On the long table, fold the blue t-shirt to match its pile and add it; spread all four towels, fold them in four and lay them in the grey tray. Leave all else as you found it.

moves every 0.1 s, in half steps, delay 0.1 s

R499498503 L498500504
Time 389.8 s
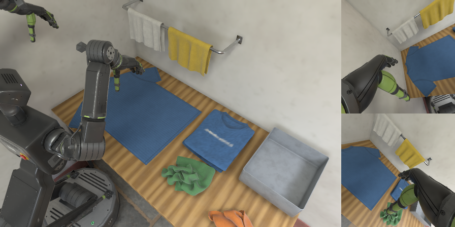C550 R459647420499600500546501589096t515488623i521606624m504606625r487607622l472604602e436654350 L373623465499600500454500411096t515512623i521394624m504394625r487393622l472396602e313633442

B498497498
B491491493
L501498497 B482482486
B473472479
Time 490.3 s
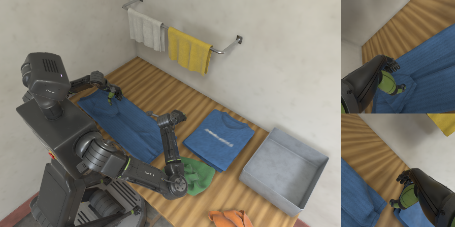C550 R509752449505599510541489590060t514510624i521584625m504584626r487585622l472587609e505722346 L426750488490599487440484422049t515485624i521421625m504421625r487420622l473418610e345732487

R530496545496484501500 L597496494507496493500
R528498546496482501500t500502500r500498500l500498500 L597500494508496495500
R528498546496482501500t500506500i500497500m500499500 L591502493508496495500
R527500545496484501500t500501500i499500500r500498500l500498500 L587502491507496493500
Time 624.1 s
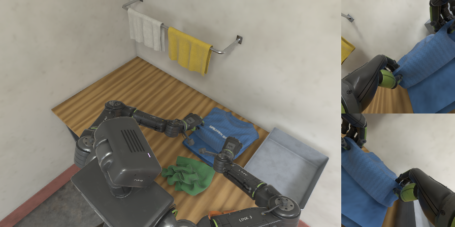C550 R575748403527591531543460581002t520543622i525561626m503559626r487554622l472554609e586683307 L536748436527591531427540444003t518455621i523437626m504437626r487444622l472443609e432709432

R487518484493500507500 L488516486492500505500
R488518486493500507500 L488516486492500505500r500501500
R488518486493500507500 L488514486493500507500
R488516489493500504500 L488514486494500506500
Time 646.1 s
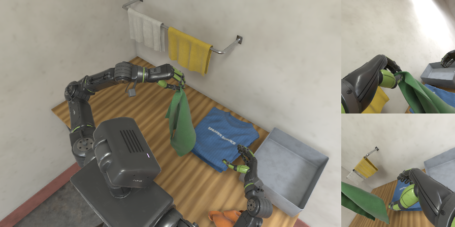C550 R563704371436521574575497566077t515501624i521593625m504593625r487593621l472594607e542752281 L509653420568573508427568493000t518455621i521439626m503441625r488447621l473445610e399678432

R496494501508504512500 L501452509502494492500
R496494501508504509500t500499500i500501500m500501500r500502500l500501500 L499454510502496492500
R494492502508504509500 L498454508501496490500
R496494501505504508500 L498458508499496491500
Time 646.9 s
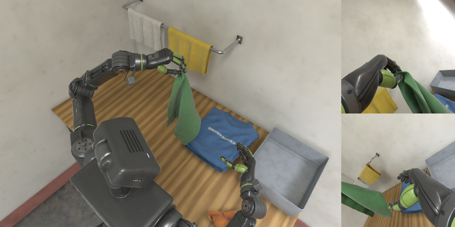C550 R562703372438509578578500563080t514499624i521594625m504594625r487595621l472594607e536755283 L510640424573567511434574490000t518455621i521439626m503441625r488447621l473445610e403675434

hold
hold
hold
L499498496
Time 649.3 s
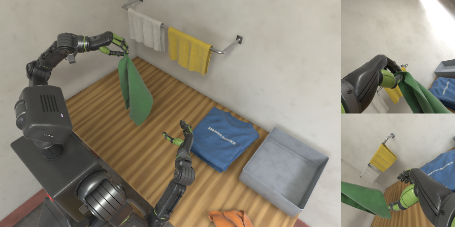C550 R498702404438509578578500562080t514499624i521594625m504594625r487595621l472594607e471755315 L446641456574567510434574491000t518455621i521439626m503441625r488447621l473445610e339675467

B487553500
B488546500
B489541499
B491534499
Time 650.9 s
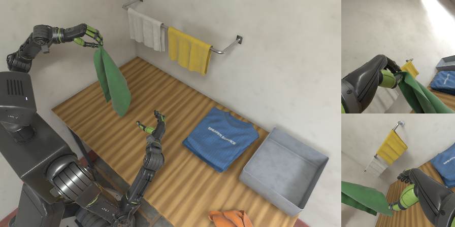C550 R474702416438509578579500562080t514499624i521594625m504594625r487595621l472594607e447755327 L422641469574567510434574491000t518455621i521439626m503441625r488447621l473445610e315675479

hold
hold
hold
hold
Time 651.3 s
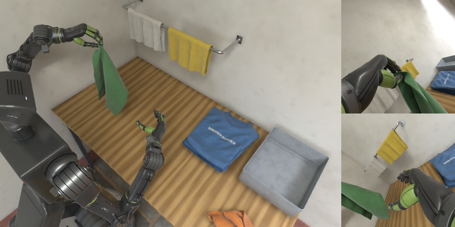C550 R474703416438509578579500562080t514499624i521594625m504594625r487595621l472594607e447755327 L423641468573567510434574491000t518455621i521439626m503441625r488447621l473445610e315675479

hold
hold
hold
hold
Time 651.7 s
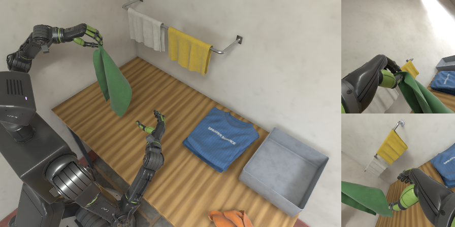C550 R474703416438509578579500562080t514499624i521594625m504594625r487595621l472594607e447755327 L423641468574567510434574491000t518455621i521439626m503441625r488447621l473445610e315675479

hold
hold
B500494500
B500481500
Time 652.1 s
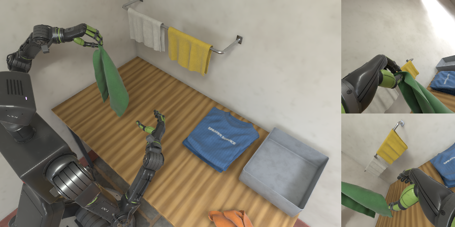C550 R474702416438509578579500562080t514499624i521594625m504594625r487595621l472594607e448755327 L422641468574567510434574491000t518455621i521439626m503441625r488447621l473445610e316675479

B500466501
B500456501
B500453501
B500459500
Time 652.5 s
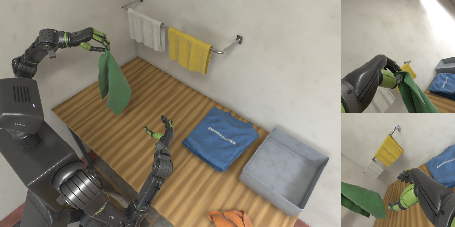C550 R488703404438509578579501562080t514499624i521594625m504594625r487595621l472594607e460754315 L437640455573567510433574491000t518455621i521439626m503441625r488447621l473445610e329674468

B500470500
B500486500
hold
hold
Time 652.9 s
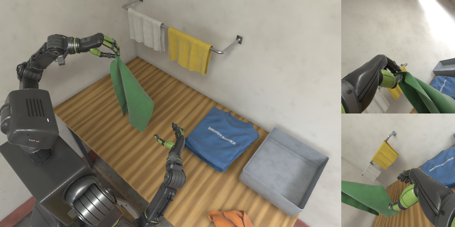C550 R493703400438509578578500562080t514499624i521594625m504594625r487595621l472594607e466755311 L441641452573567510434574490000t518455621i521439626m503441625r488447621l473445610e333675462

hold
hold
hold
hold
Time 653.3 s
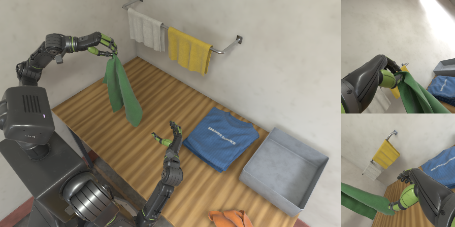C550 R493703399438509578578500562080t514499624i521594625m504594625r487595621l472594607e466755311 L442641451573567510434574491000t518455621i521439626m503441625r488447621l473445610e334675462

hold
hold
hold
hold
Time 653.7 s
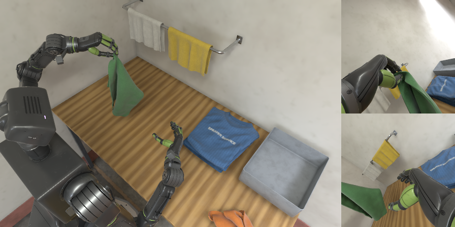C550 R493703400438509578578500562080t514499624i521594625m504594625r487595621l472594607e466755311 L441641452574567510434574491000t518455621i521439626m503441625r488447621l473445610e334675462

hold
hold
hold
hold
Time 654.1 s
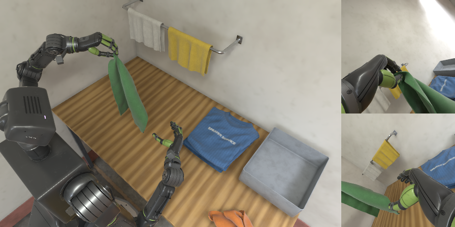C550 R493703400438509578578500562080t514499624i521594625m504594625r487595621l472594607e466755311 L442641451573567510434574491000t518455621i521439626m503441625r488447621l473445610e334675462

hold
hold
hold
hold
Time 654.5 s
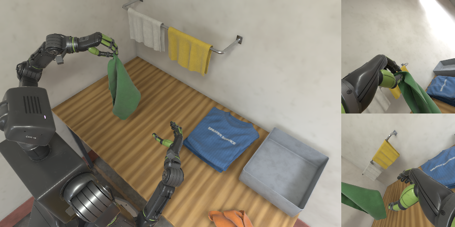C550 R493703400438509578578500562080t514499624i521594625m504594625r487595621l472594607e466755311 L442641452574567510434574491000t518455621i521439626m503441625r488447621l473445610e334675462

hold
hold
hold
hold
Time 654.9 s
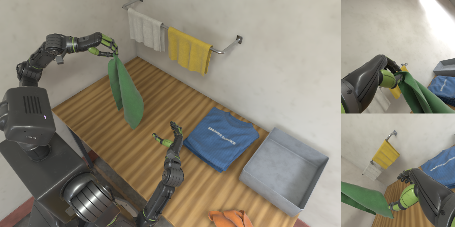C550 R493703400438509578578500562080t514499624i521594625m504594625r487595621l472594607e466755311 L442641452574567510434574491000t518455621i521439626m503441625r488447621l473445610e334675462

hold
hold
hold
hold
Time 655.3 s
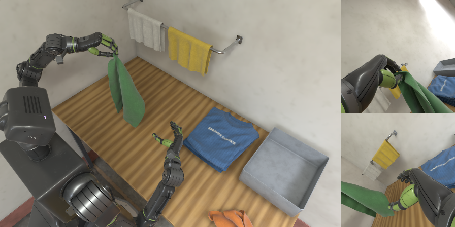C550 R493703400438509578578500562080t514499624i521594625m504594625r487595621l472594607e466755311 L442641452574567510434574491000t518455621i521439626m503441625r488447621l473445610e334675462

hold
hold
hold
hold
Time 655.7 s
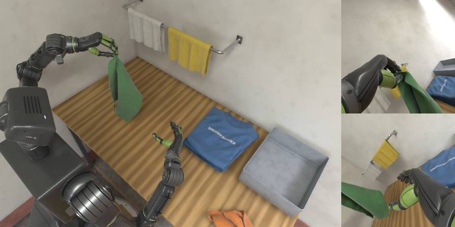C550 R493703400438509578578500562080t514499624i521594625m504594625r487595621l472594607e466755311 L442641452574567510434574491000t518455621i521439626m503441625r488447621l473445610e334675462

hold
hold
hold
hold
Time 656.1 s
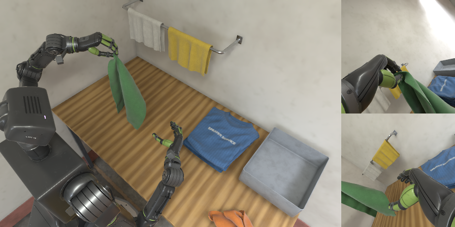C550 R493703400438509578578500562080t514499624i521594625m504594625r487595621l472594607e466755311 L442641452574567510434574491000t518455621i521439626m503441625r488447621l473445610e334675462

hold
hold
hold
hold
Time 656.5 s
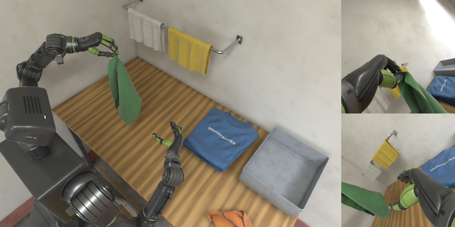C550 R493703400438509578578500562080t514499624i521594625m504594625r487595621l472594607e466755311 L442641452574567510434574491000t518455621i521439626m503441625r488447621l473445610e334675462

hold
hold
hold
hold
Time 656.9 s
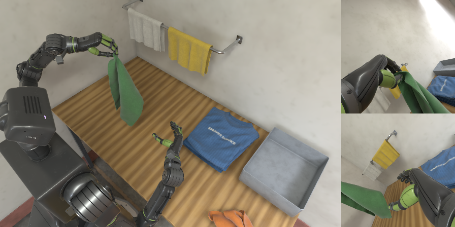C550 R493703400438509578578500562080t514499624i521594625m504594625r487595621l472594607e466755311 L442641452574567510434574491000t518455621i521439626m503441625r488447621l473445610e334675462

hold
hold
hold
hold
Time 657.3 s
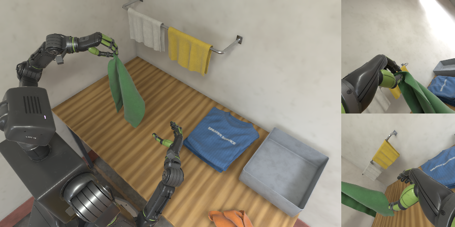C550 R493703400438509578578500562080t514499624i521594625m504594625r487595621l472594607e466755311 L442641452574567510434574491000t518455621i521439626m503441625r488447621l473445610e334675462

hold
hold
hold
hold
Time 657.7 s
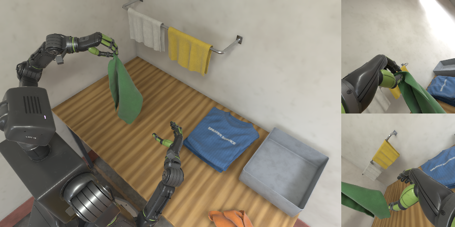C550 R493703400438509578578500562080t514499624i521594625m504594625r487595621l472594607e466755311 L442641452574567510434574491000t518455621i521439626m503441625r488447621l473445610e334675462

hold
hold
hold
hold
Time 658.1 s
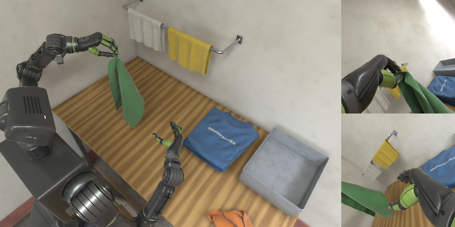C550 R493703400438509578578500562080t514499624i521594625m504594625r487595621l472594607e466755311 L442641452574567510434574491000t518455621i521439626m503441625r488447621l473445610e334675462

hold
hold
hold
hold
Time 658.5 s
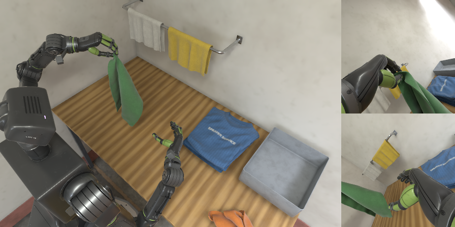C550 R493703400438509578578500562080t514499624i521594625m504594625r487595621l472594607e466755311 L442641452574567510434574491000t518455621i521439626m503441625r488447621l473445610e334675462

hold
hold
hold
hold
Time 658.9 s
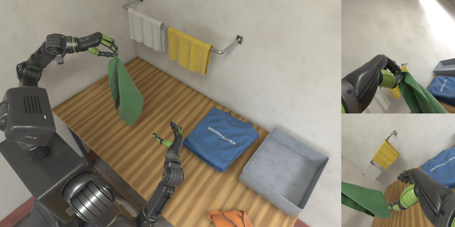C550 R493703400438509578578500562080t514499624i521594625m504594625r487595621l472594607e466755311 L442641452574567510434574491000t518455621i521439626m503441625r488447621l473445610e334675462

hold
hold
hold
hold
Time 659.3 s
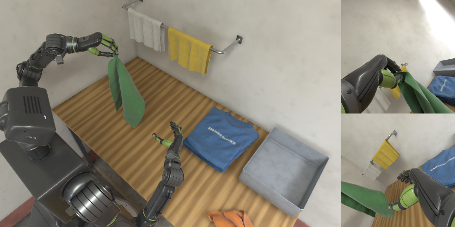C550 R493703400438509578578500562080t514499624i521594625m504594625r487595621l472594607e466755311 L442641452574567510434574491000t518455621i521439626m503441625r488447621l473445610e334675462

hold
hold
hold
hold
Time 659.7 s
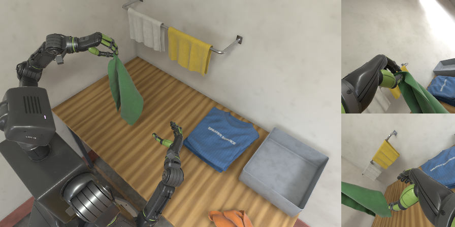C550 R493703400438509578578500562080t514499624i521594625m504594625r487595621l472594607e466755311 L442641452574567510434574491000t518455621i521439626m503441625r488447621l473445610e334675462

hold
hold
hold
hold
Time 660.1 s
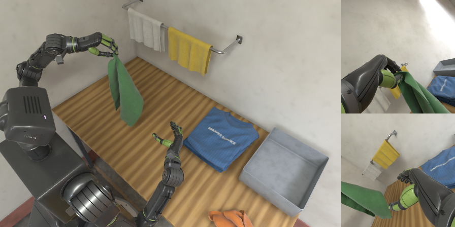C550 R493703400438509578578500562080t514499624i521594625m504594625r487595621l472594607e466755311 L442641452574567510434574491000t518455621i521439626m503441625r488447621l473445610e334675462

hold
hold
hold
hold
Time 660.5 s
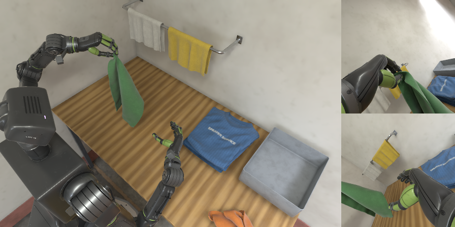C550 R493703400438509578578500562080t514499624i521594625m504594625r487595621l472594607e466755311 L442641452574567510434574491000t518455621i521439626m503441625r488447621l473445610e334675462

hold
hold
hold
hold
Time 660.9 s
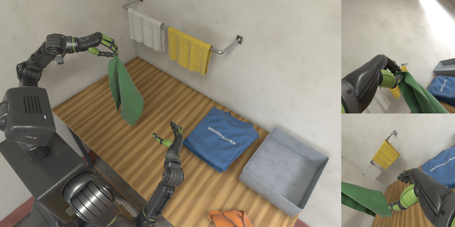C550 R493703400438509578578500562080t514499624i521594625m504594625r487595621l472594607e466755311 L442641452574567510434574491000t518455621i521439626m503441625r488447621l473445610e334675462

hold
hold
hold
hold
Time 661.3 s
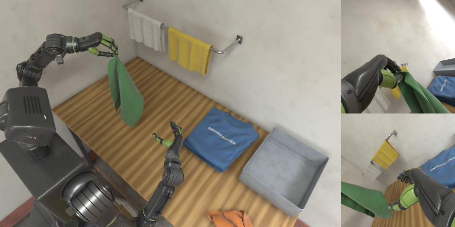C550 R493703400438509578578500562080t514499624i521594625m504594625r487595621l472594607e466755311 L442641452574567510434574491000t518455621i521439626m503441625r488447621l473445610e334675462

hold
L501496497502496499500
L503496498502492499500
L506496498502490499500
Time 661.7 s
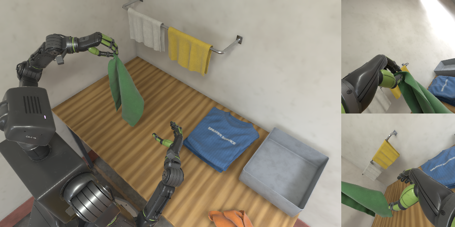C550 R493703400438509578578500562080t514499624i521594625m504594625r487595621l472594607e466755311 L442640452573567513434575489000t518455621i521439626m503441625r488447621l473445610e335674462

L504494499502488499500
L504494499502488499500
L506494498501488497500
L506494498501486497500
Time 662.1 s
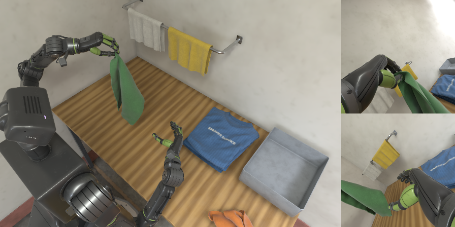C550 R493703400438509578578500562080t514499624i521594625m504594625r487595621l472594607e466755311 L443640452573566519436575484000t518455621i521439626m503441625r488447621l473445610e337673463

L504494499502486499500
L506494501503486498500
L507494500503484498500
L507494500502484499500
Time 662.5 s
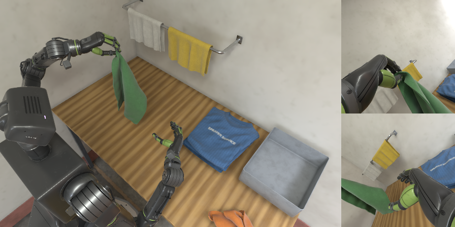C550 R493703400438509578578500562080t514499624i521594625m504594625r487595621l472594607e466755311 L445639454571564530440577477000t518455621i521439626m503441625r488447621l473445610e341671464

L509494499501482497500
L508492502502482496500
L510492501503482498500
L508492502503480498500
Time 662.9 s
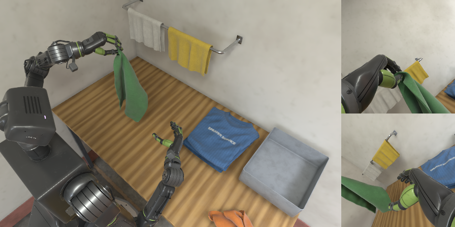C550 R493703400438509578578500562080t514499624i521594625m504594625r487595621l472594607e466755311 L447637455567562540445578471000t517455621i521439626m503441625r488447621l473445610e346668464

L509494499502478496500
L510494501502478496500
L510492501503480498500
L511492502503480498500
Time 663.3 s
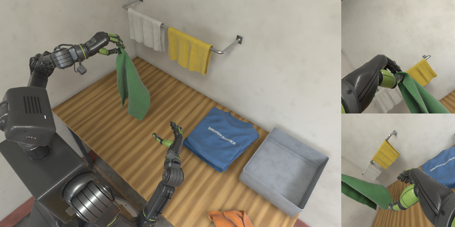C550 R493703400438509578578500562080t514499624i521594625m504594625r487595621l472594607e466755311 L449636456562560550451580465000t517455621i521439626m503441625r488447621l473445610e354665465

L511492502503478498500
L508492502502478496500
L510492501503480498500
L510492501503480498500
